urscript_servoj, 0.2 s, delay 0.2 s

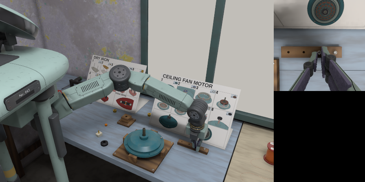R joints 41 107 114 68 80 76 -93, 487 -618 814, 25 -6 -97, -22 -98 0, 8. Torso joints 618. Base. Camera -411 -629 1569, 84 28 -47, 31 -95 -2
servoj([0.7178, 1.8688, 1.9954, 1.1849, 1.3905, 1.3195, -1.6240])
rq_move(238)
set_torso([0.618])
set_base([0.000, 0.000, 0.0000])

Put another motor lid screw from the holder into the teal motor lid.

servoj([0.7175, 1.8736, 1.9923, 1.1836, 1.3867, 1.3252, -1.6212])
rq_move(255)
